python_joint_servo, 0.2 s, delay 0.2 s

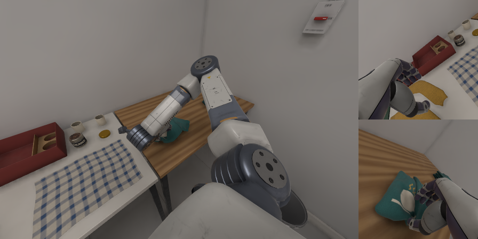R joints 110 49 -131 131 54 -111 149, 442 -346 72, 12 -30 -95, 34 -88 33, 42, tips 15 18 125, 21 75 125, 4 75 126, -13 76 122, -27 77 109. L joints 75 75 -48 131 72 -73 41, 488 260 262, 25 -7 -97, -94 24 -26, 51, tips 15 -14 124, 21 -80 126, 4 -80 125, -13 -80 122, -27 -83 110. Torso joints 625. Base. Head -52 40. Camera 103 -67 526, 47 -60 -64, -79 -62 0
right.servo_j([1.926, 0.859, -2.293, 2.286, 0.950, -1.934, 2.609])
right.gripper.move(0.042)
right.move_thumb(0.015, 0.018, 0.125)
right.move_index(0.021, 0.075, 0.125)
right.move_middle(0.004, 0.075, 0.126)
right.move_ring(-0.013, 0.076, 0.122)
right.move_little(-0.027, 0.077, 0.109)
left.servo_j([1.313, 1.307, -0.839, 2.283, 1.249, -1.280, 0.720])
left.gripper.move(0.051)
left.move_thumb(0.015, -0.014, 0.124)
left.move_index(0.021, -0.080, 0.126)
left.move_middle(0.004, -0.080, 0.125)
left.move_ring(-0.013, -0.080, 0.122)
left.move_little(-0.027, -0.083, 0.110)
torso.move(0.625)
base.move(0.000, 0.000, 0.000)
head.move(-0.907, 0.697)

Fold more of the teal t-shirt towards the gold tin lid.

right.servo_j([2.146, 1.076, -2.301, 2.369, 0.898, -1.781, 2.225])
right.move_thumb(0.015, 0.019, 0.125)
left.servo_j([1.317, 1.304, -0.838, 2.282, 1.251, -1.286, 0.720])
left.gripper.move(0.052)
left.move_ring(-0.012, -0.080, 0.122)
left.move_little(-0.028, -0.082, 0.110)
torso.move(0.624)
head.move(-0.905, 0.697)
